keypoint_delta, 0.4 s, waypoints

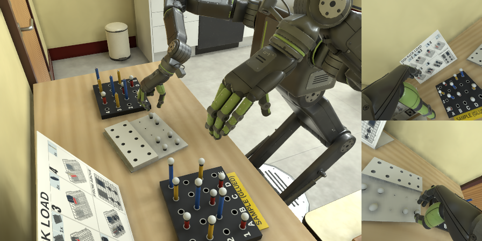R -100 600 862, 1 100 0, -97 1 -22, 25, tips 15 27 124, 24 67 126, 6 67 125, -10 40 66, -22 39 60. L 109 319 419, 0 100 0, 93 0 38, 96, tips 15 12 123, 21 -106 124, 4 -106 125, -13 -107 122, -28 -104 102. Base. Camera 678, 0 61 79, 100 0 0

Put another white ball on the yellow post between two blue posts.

R514523477497501499505501502i500500500m500499500r500501499l500500499 L500500501500499499500499499 B500500500
